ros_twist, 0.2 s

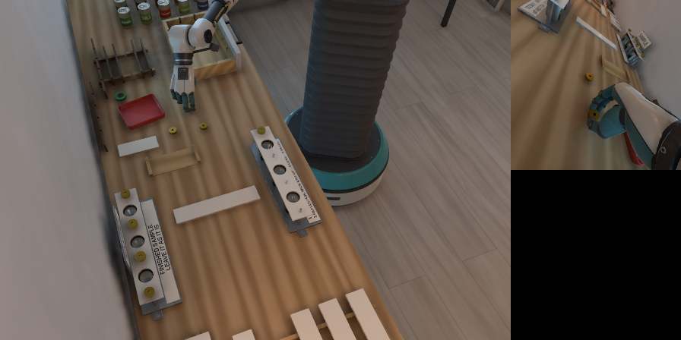R 469 -521 15, 4 1 -100, 98 17 4, 17, tips 16 31 124, 24 63 125, 6 64 125, -10 40 62, -21 39 56. Base. Camera 1546 -115 1158, -59 -10 -80, -17 99 0

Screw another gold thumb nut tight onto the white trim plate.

twist: {linear: {x: 0.008, y: 0.001, z: 0.088}, angular: {x: 0.00, y: 0.00, z: 0.00}}
gripper: {position: 0.002}
thumb: {thumb_x: 0.000, thumb_y: 0.000, thumb_z: 0.000}
index: {index_x: 0.000, index_y: 0.000, index_z: 0.000}
middle: {middle_x: 0.000, middle_y: -0.008, middle_z: -0.003}
ring: {ring_x: 0.000, ring_y: 0.000, ring_z: -0.008}
little: {little_x: 0.000, little_y: 0.000, little_z: 0.000}
cmd_vel: {linear: {x: 0.000, y: 0.000}, angular: {z: 0.00}}
